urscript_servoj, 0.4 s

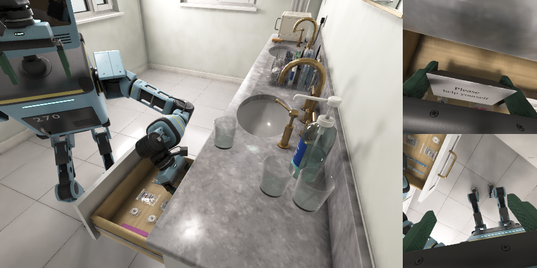R joints 170 -8 -79 53 -55 115 -106, 424 80 454, 0 0 -100, 0 -100 0, 110. L joints 93 50 -54 102 29 -98 81, 630 408 75, 46 48 -75, 72 -70 0, 94. Torso joints 244. Camera 1072 253 674, -73 32 -61, 39 92 2
servoj([2.9596, -0.1479, -1.3869, 0.9328, -0.9603, 2.0102, -1.8490]) # right
rq_move(0) # right
servoj([1.6227, 0.8812, -0.9452, 1.7784, 0.5064, -1.7116, 1.4095]) # left
rq_move(36) # left
set_torso([0.244])

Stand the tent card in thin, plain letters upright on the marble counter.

servoj([2.9599, -0.1470, -1.3866, 0.9337, -0.9602, 2.0102, -1.8487]) # right
servoj([1.7903, 0.7569, -0.9199, 1.7894, 0.5462, -1.9299, 1.3651]) # left
rq_move(37) # left
